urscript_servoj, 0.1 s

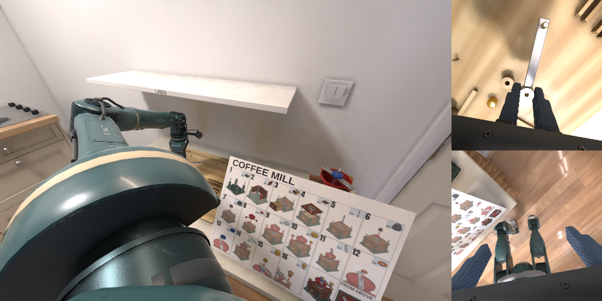R joints 136 36 -105 99 -51 98 -119, 391 -142 419, 0 0 -100, 0 -100 0, 110. L joints 68 101 -94 72 -78 68 -65, 240 697 78, -1 -1 -100, -56 -83 1, 19. Torso joints 410. Base. Head 57 34. Camera 76 75 556, 45 69 -56, 84 -54 0
servoj([2.3801, 0.6223, -1.8266, 1.7283, -0.8979, 1.7102, -2.0733]) # right
rq_move(0) # right
servoj([1.1857, 1.7556, -1.6355, 1.2591, -1.3569, 1.1902, -1.1328]) # left
rq_move(211) # left
set_torso([0.410])
set_base([0.000, 0.000, 0.0000])
set_head([0.9985, 0.5991])

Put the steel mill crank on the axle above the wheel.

servoj([2.3796, 0.6235, -1.8267, 1.7284, -0.8981, 1.7100, -2.0742]) # right
servoj([1.1860, 1.7567, -1.6344, 1.2611, -1.3579, 1.1910, -1.1316]) # left
rq_move(255) # left
set_base([0.016, -0.026, 0.0000])
